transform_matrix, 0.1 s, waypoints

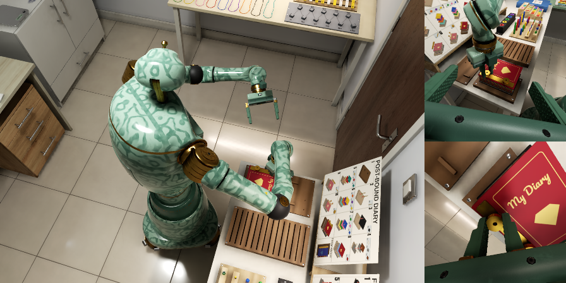R 415 -280 88, -1 1 -100, -99 -16 1, 22. L 462 -105 273, -38 -83 -40, -86 48 -19, 110. Base. Camera -187 -711 1521, 27 44 -86, 84 -55 -2
right matrix: 0.158 -0.987 -0.011 0.415 -0.987 -0.159 0.009 -0.280 -0.011 0.009 -1.000 0.088; gripper: 0.022
left matrix: -0.349 -0.857 -0.380 0.462 -0.276 0.481 -0.832 -0.105 0.895 -0.186 -0.404 0.273; gripper: 0.110
base: 0.000 0.000 0.000

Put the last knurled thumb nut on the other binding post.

right matrix: 0.254 -0.967 -0.012 0.414 -0.967 -0.254 0.005 -0.280 -0.008 0.011 -1.000 0.088; gripper: 0.000
left matrix: -0.351 -0.856 -0.379 0.462 -0.278 0.481 -0.831 -0.106 0.894 -0.186 -0.407 0.273
